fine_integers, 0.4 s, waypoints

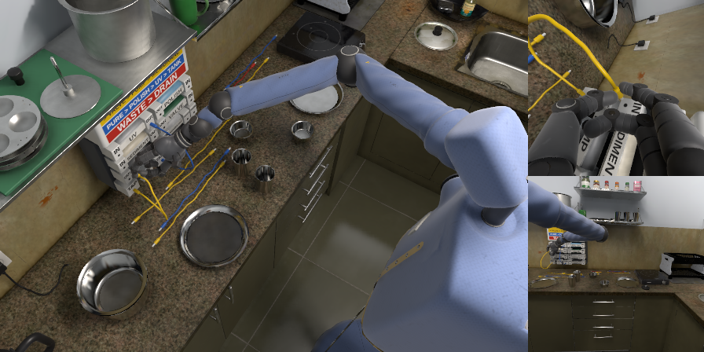R 991 85 269, 50 69 -52, 41 34 85, 0, tips 0 -8 168, 15 13 177, -15 -26 119. Base. Camera 200 567 1502, 30 -47 -83, -84 -54 0
99108,8488,26918,9448,23682,13872,0,0,-850,16838,1517,1344,17735,-1517,-2568,11911,0,0,0

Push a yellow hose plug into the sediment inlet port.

99634,8532,26904,9580,23550,13992,0,0,113,16285,1517,-869,16648,-1517,-2602,11932,3,5,1
